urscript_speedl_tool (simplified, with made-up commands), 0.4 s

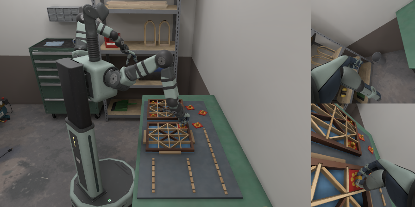R 174 788 1158, 1 100 3, 67 -3 74, 7, tips 14 29 105, 21 48 105, 5 48 106, -8 35 49. L -187 581 1725, 0 100 0, -70 0 -71, 81, tips 13 10 103, 18 -89 104, 3 -89 105, -11 -90 102. Base. Camera 834, 0 48 88, 100 -1 0

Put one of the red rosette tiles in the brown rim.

right: speedl(in_tool([0.000, -0.001, 0.021, 0.00, 0.00, 0.00]), a=5)
right: rq_move(255)
right: set_thumb([0.001, 0.022, -0.009])
right: set_index([-0.003, -0.011, -0.004])
right: set_middle([-0.002, -0.009, -0.006])
right: set_ring([0.000, 0.001, -0.004])
left: speedl(in_tool([0.000, 0.000, 0.000, 0.00, 0.00, 0.00]), a=5)
left: rq_move(0)
left: set_thumb([0.000, 0.000, 0.000])
left: set_index([0.000, 0.000, 0.000])
left: set_middle([0.000, 0.000, 0.000])
left: set_ring([0.000, 0.000, 0.000])
set_base([0.000, 0.000, 0.000])
